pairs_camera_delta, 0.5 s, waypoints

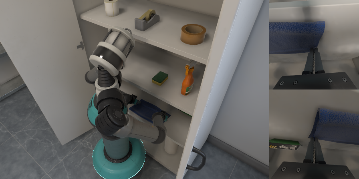R 236 194 1432, 40 6 91, -86 -33 40, 3. L 34 100 1543, 43 17 89, -80 -38 46, 3. Camera 1170, -4 -72 -70

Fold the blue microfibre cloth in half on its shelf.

R: position x=-3 y=-15 z=-18 rotation rx=+1.5 ry=+0.9 rz=-1.0 grip=+3 | L: position x=-4 y=-15 z=-18 rotation rx=+1.5 ry=+0.4 rz=-1.2 grip=+2
